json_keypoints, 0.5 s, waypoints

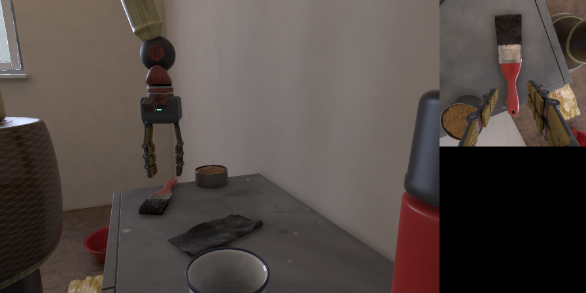R 287 -366 64, 0 0 -100, -39 92 0, 56. Camera -284 -832 272, 86 46 -21, 47 -88 -3
{"arm": {"points": [287.3, -366.1, 184.2, 302.2, -400.5, 64.1, 272.4, -330.5, 64.4]}}

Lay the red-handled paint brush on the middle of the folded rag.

{"arm": {"points": [287.9, -366.4, 147.0, 302.7, -400.9, 26.8, 272.9, -330.9, 27.1]}}
